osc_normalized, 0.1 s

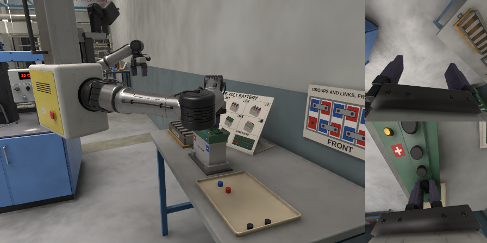R 401 -452 187, 0 0 -100, 88 -48 0, 16. L 548 232 368, 0 0 -100, 0 -100 0, 94. Base. Camera -394 -1016 477, 70 66 -27, 68 -74 -3

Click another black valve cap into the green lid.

[0.000, -0.002, -0.017, 0.000, 0.000, 0.000, 0.81, 0.000, 0.000, 0.000, 0.000, 0.000, 0.000, -1.00, 0.000, 0.000, 0.000]
